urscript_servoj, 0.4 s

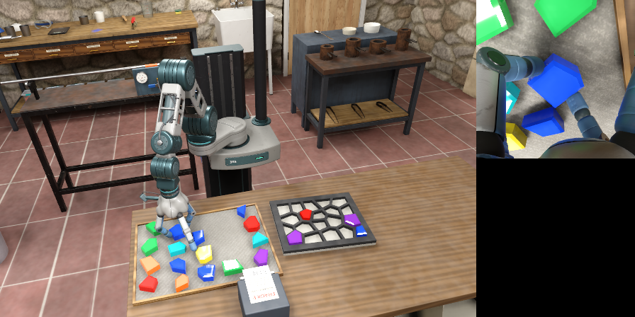R joints 51 -25 23 126 0 31 -140, 446 -267 834, 0 0 -100, -40 91 0, 44, tips 0 -30 156, 115 0 145, 0 32 157, -116 0 145. Torso joints 584. Base. Camera 1409 -202 1729, -82 14 -55, 20 98 -5
servoj([0.8926, -0.4355, 0.4032, 2.1990, -0.0021, 0.5395, -2.4436])
rq_move(186)
set_thumb([0.000, -0.030, 0.156])
set_index([0.115, 0.000, 0.145])
set_middle([0.000, 0.032, 0.157])
set_ring([-0.116, 0.000, 0.145])
set_torso([0.584])
set_base([0.000, 0.000, 0.0000])

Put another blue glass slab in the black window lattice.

servoj([0.8479, -0.4486, 0.2717, 2.2230, -0.0019, 0.6453, -2.3611])
rq_move(209)
set_thumb([0.000, -0.011, 0.148])
set_index([0.104, 0.000, 0.153])
set_middle([0.000, 0.000, 0.141])
set_ring([-0.108, 0.000, 0.151])
set_base([0.000, 0.000, 0.0002])
